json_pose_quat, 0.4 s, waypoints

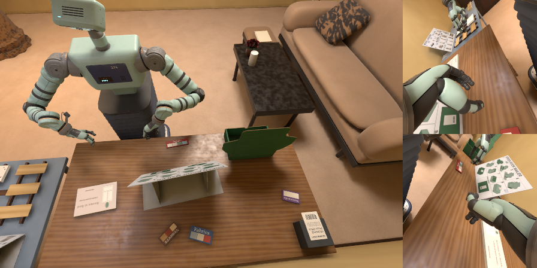R 362 -168 902, 0 0 -100, 39 92 0, 0, tips 45 75 61, 18 63 106, 3 63 105. L 357 169 902, 1 0 -100, -39 92 0, 35, tips 13 -15 104, 18 -63 105, 4 -63 105. Base. Camera 939 350 1769, -54 9 -84, 13 99 2
{"right": {"position": [0.362, -0.168, 0.902], "rotation": [0.001, -0.201, -0.980, 0.002], "gripper": 0.000, "thumb": [0.045, 0.075, 0.061], "index": [0.018, 0.063, 0.106], "middle": [0.003, 0.063, 0.105]}, "left": {"position": [0.357, 0.169, 0.902], "rotation": [0.003, -0.197, 0.980, -0.002], "gripper": 0.035, "thumb": [0.013, -0.015, 0.104], "index": [0.018, -0.063, 0.105], "middle": [0.004, -0.063, 0.105]}, "base": [0.000, 0.000, 0.000]}

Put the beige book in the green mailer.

{"right": {"position": [0.392, -0.177, 0.895], "rotation": [0.001, -0.252, -0.968, 0.002], "thumb": [0.055, 0.060, 0.076], "index": [0.018, 0.067, 0.106], "middle": [0.003, 0.067, 0.105]}, "left": {"position": [0.386, 0.148, 0.895], "rotation": [0.002, -0.257, 0.966, -0.001], "gripper": 0.045, "thumb": [0.013, -0.008, 0.104], "index": [0.018, -0.070, 0.105], "middle": [0.004, -0.070, 0.105]}}
